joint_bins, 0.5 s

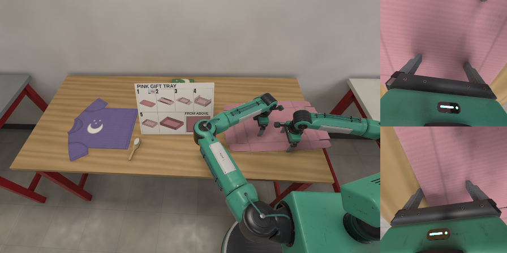R joints 86 23 -90 104 83 -89 -12, 534 -23 816, 5 0 -100, 100 5 5, 110. L joints 87 29 -90 89 87 -89 -28, 631 113 815, 0 0 -100, -100 -3 0, 109. Torso joints 491. Base. Camera -63 437 1777, 58 6 -81, 5 -100 -4

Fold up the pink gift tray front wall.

134 130 124 142 112 132 140 255 128 128 128 128 128 128 128 255 129 128 128 128
